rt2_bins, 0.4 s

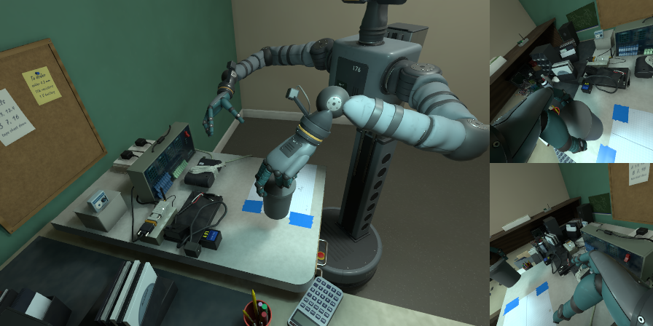R 499 -161 1012, 0 84 -55, 100 0 0, 96, tips 15 -12 123, 21 105 124, 4 106 126, -13 107 121, -27 101 104. L 520 196 1030, -2 -15 -99, -100 -3 3, 77, tips 15 0 125, 24 -92 125, 6 -92 125, -10 -43 56, -22 -42 51. Camera 774 586 1455, -32 -72 -61, -88 46 -8

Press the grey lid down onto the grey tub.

0 128 128 128 128 128 128 0 128 128 128 128 128 128 128 128 128 128 128 128 128 128 128 133 172 99 151 129 130 89 128 128 128 128 128 128 128 128 128 128 128 128 128 128 128
